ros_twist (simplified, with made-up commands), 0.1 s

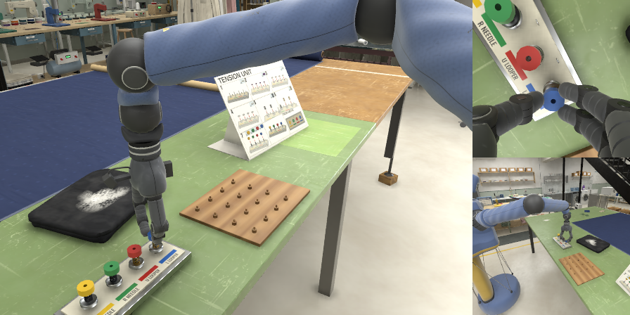R 755 -552 932, 0 0 -100, 73 -68 0, 17, tips 0 -20 176, 15 18 178, -15 19 177. Base. Camera 358 16 1422, 31 -85 -43, -94 -35 0

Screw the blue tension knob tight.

twist: {linear: {x: 0.000, y: 0.000, z: 0.000}, angular: {x: 0.00, y: 0.00, z: 0.00}}
gripper: {position: 0.002}
thumb: {thumb_x: 0.000, thumb_y: 0.000, thumb_z: 0.000}
index: {index_x: 0.000, index_y: 0.015, index_z: 0.002}
middle: {middle_x: 0.000, middle_y: 0.000, middle_z: 0.000}
cmd_vel: {linear: {x: 0.000, y: 0.000}, angular: {z: 0.00}}
